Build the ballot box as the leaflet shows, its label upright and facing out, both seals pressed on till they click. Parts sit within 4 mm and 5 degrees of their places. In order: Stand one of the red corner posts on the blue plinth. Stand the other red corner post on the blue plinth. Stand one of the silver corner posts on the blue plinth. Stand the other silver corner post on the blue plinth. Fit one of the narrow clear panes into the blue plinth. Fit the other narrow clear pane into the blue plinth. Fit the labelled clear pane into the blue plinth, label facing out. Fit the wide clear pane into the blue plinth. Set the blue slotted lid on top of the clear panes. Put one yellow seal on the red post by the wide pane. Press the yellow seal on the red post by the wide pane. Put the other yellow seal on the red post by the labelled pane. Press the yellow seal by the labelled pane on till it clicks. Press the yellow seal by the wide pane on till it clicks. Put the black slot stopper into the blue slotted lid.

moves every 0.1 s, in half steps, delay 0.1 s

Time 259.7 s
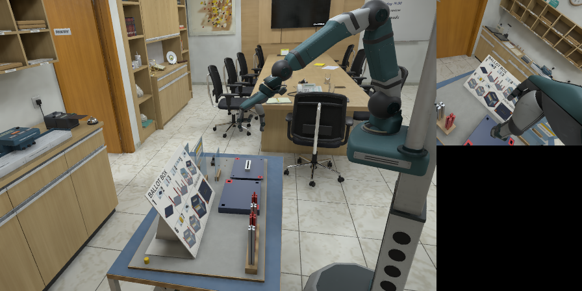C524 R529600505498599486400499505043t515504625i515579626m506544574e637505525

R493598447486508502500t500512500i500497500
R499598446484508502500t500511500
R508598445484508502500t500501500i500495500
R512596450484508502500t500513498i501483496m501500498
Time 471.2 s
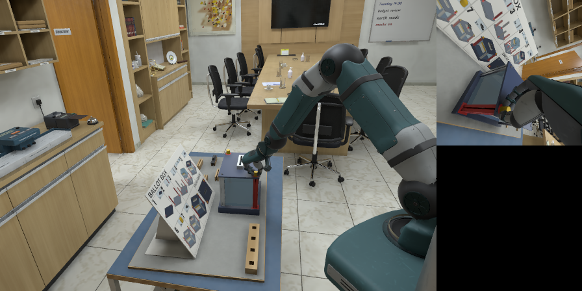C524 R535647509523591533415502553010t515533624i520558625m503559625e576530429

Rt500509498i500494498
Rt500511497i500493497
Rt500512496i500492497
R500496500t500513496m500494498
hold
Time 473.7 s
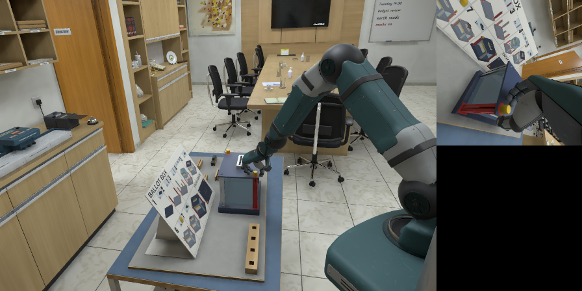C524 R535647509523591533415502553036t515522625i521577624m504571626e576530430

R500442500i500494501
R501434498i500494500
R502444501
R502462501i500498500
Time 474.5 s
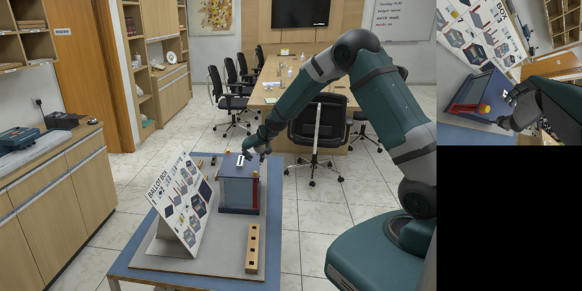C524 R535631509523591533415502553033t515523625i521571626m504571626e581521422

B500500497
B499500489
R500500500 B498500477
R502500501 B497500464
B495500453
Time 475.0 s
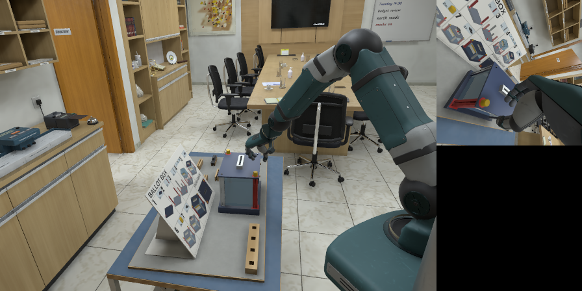C524 R540631511525591533417503556033t515523625i521571626m504571626e583521423

R502500501 B494500445
B493500438
B493501431
R502500501 B492501426
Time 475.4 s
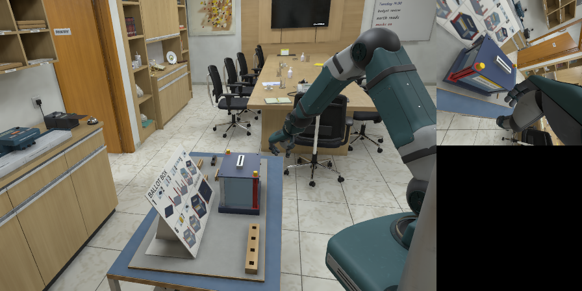C524 R567631519530591528427503569033t515523625i521571626m504571626e595521425

B492501424
B492501424
B493501426
B493501430
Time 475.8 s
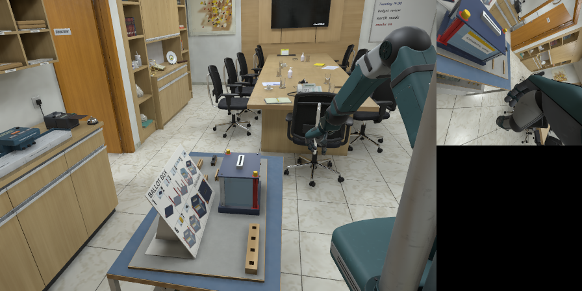C524 R606631522535591521445503583033t515523625i521571626m504571626e611522424

B494501436
B495501443
B496501452
R500500500 B497501462
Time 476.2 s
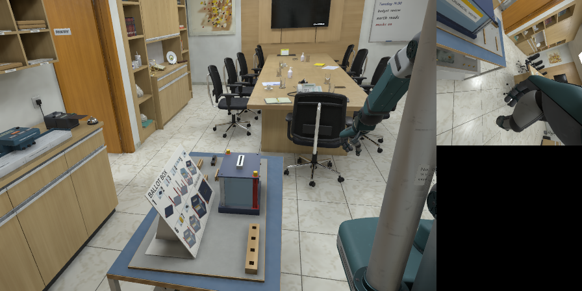C524 R638631517539591513462502592033t515523625i521571626m504571626e624522420

B498501474
R498500500 B500501486
R496500500 B503501495
B508501498
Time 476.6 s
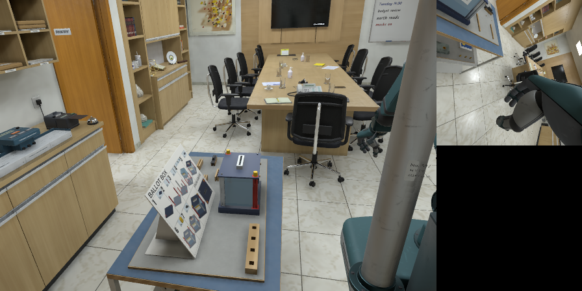C524 R651631514539591510469502595033t515523625i521571626m504571626e630521418

B515501498
B523500495
B530500491
B537500490
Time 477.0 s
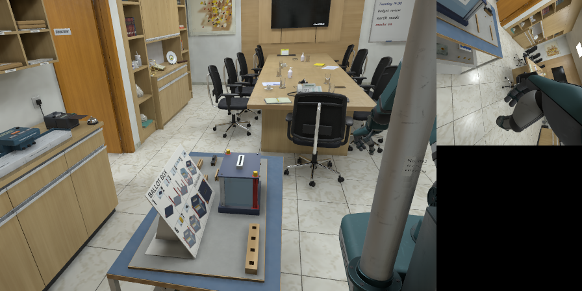C524 R650631520539591511468502595033t515523625i521571626m504571626e630521424

B543500491
B548499491
B554499491
R502500502 B559498492
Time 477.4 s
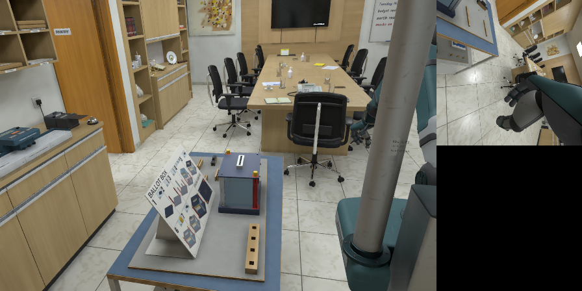C524 R654631537539591511468502595033t515523625i521571626m504571626e634521442

B563498493
B566498495
B569498497
B571498498
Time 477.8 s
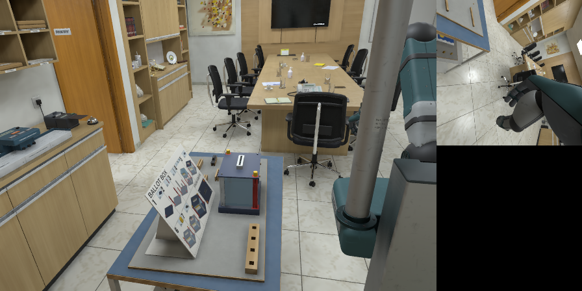C524 R662631563539591510469502595033t515523625i521571626m504571626e641521467

B573498500
B574498501
B573499502
B572499503
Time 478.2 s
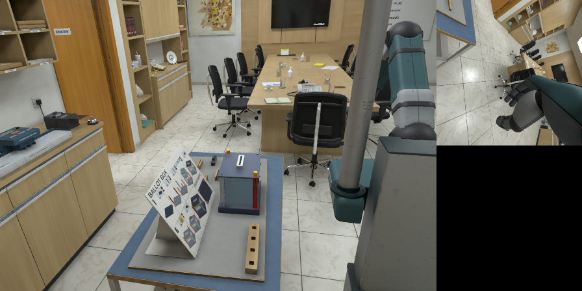C524 R671631593540591510470502595033t515523625i521571626m504571626e649521497

B570499502
B568499502
B565499503
B562499503
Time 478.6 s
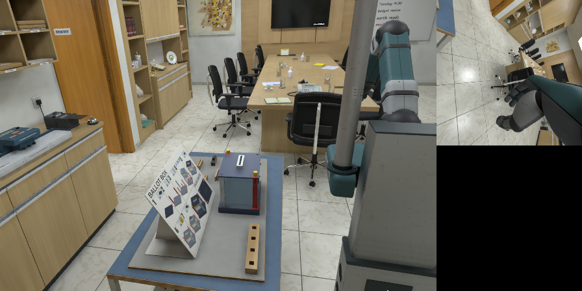C524 R679631622539591510470502595033t515523625i521571626m504571626e657521527

B557499502
B552499502
B546500503
B540500503
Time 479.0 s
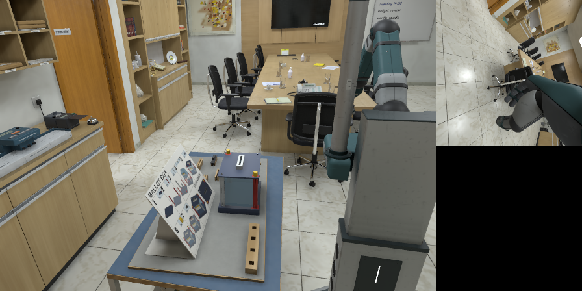C524 R685631647539591510470503595033t515523625i521571626m504571626e663521551

B534500501
B527499500
B520499500
B513500501
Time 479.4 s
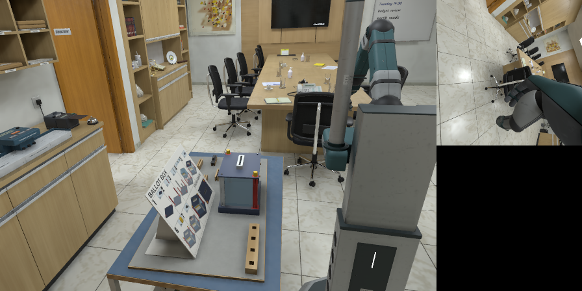C524 R688631662539591510470503595033t515523625i521571626m504571626e666521566

hold
B502500503
B501500509
B502500518
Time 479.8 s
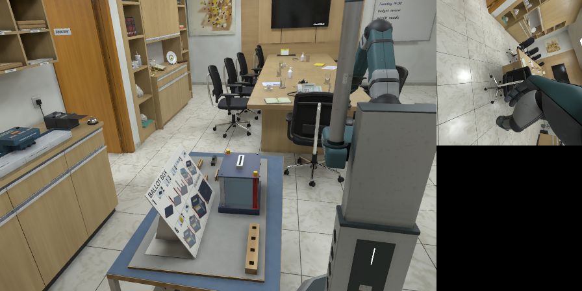C524 R687631665539591511469502595033t515523625i521571626m504571626e667521569

B502500527
R498500500 B503500536
B504500545
R498500500 B505500553
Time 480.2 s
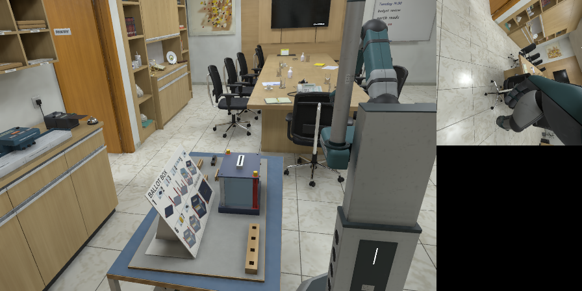C524 R675631668538591514462502592033t515523625i521571626m504571626e662521571

B506500559
R498500500 B507500565
B507500570
B507500575
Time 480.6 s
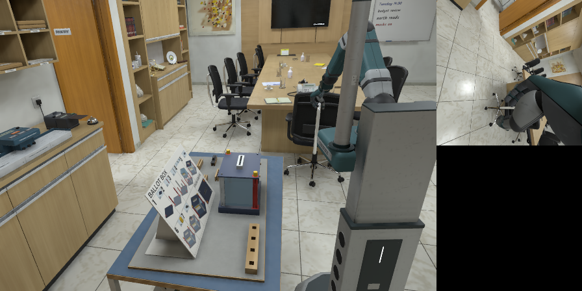C524 R646631672535591520446502584033t515523625i521571626m504571626e650521574

B507500579
R498500499 B508500582
B509500584
B509500585
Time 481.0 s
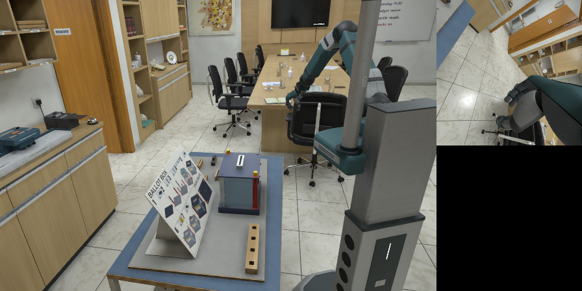C524 R607631669530591527429502570033t515523625i521571626m504571626e633521574

B508500586
B508500585
B508500583
B508500579
